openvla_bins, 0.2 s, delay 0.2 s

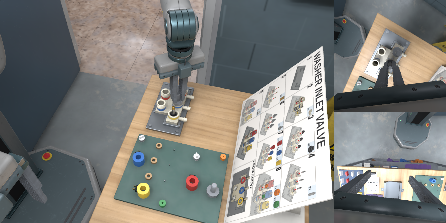R -258 204 526, 0 63 78, 36 -72 59, 128. L 32 -46 957, 0 63 78, 93 -29 24, 13. Camera 776, 0 -63 -78

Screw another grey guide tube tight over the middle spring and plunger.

128 128 128 128 128 128 255 129 128 128 128 128 127 48
